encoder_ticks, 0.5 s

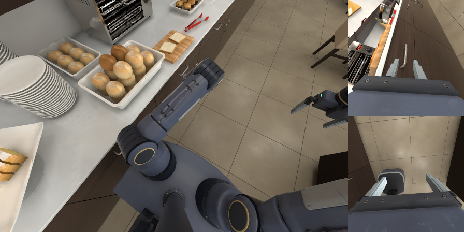R joints -13 27 -24 80 -10 72 -6, 506 -306 302, 0 0 -100, 0 -100 0, 110. L joints -21 80 -37 99 -140 60 120, 618 302 75, 84 50 -23, 0 -42 -91, 39. Torso joints 491. Camera 27 33 771, 38 24 -89, 53 -85 0
1905,2353,1772,2962,1939,2866,1977,110,1812,2960,1623,3179,453,2727,3413,39,491

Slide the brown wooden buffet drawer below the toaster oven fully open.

1902,2351,1773,2965,1937,2866,1980,110,1811,2959,1623,3181,453,2728,3414,39,491
